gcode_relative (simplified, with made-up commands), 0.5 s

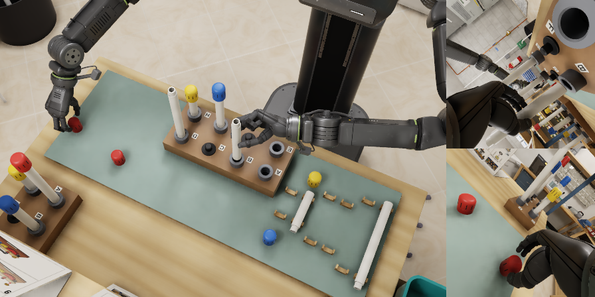R 608 -535 55, -1 0 -100, 100 6 -1, 38, tips 12 14 104, 20 64 105, 5 65 105, -8 34 55, -18 33 50. L 517 -77 173, 83 -54 -11, 54 84 -1, 17, tips 13 -23 104, 20 -53 106, 6 -53 105, -8 -36 48, -18 -35 43. Base. Camera 996 155 1155, -40 -23 -89, -45 89 -3

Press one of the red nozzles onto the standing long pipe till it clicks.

T1 G91 G1 X0.1 Y0.2 Z-5.0 A0.0 B0.0 C0.0 S23.0
T1 M100 (thumb) 0.1 5.0 0.1
T1 M100 (index) 0.0 -4.7 0.0
T1 M100 (middle) 0.0 -5.2 0.0
T2 G91 G1 X-0.3 Y0.8 Z-7.1 A-0.2 B-0.1 C0.0 S2.1
